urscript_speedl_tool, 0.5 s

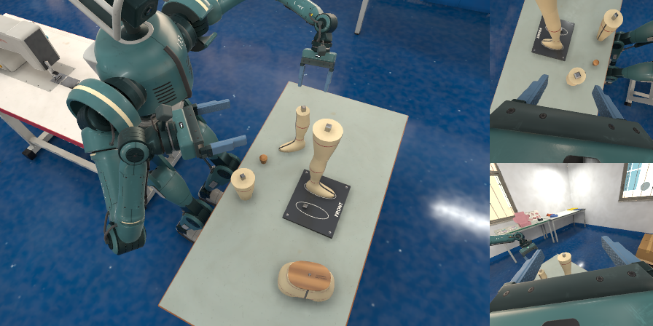R -60 527 444, 95 7 31, 32 -10 -94, 110. L 196 836 858, -16 86 -49, -91 6 40, 85. Base. Camera 1175, -5 84 54, 100 6 0

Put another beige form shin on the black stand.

speedl(in_tool([0.000, 0.000, 0.000, 0.00, 0.00, 0.00]), a=5) # right
rq_move(0) # right
speedl(in_tool([-0.053, 0.024, 0.065, -0.10, 0.02, 0.18]), a=5) # left
rq_move(58) # left
set_base([0.000, 0.000, 0.000])
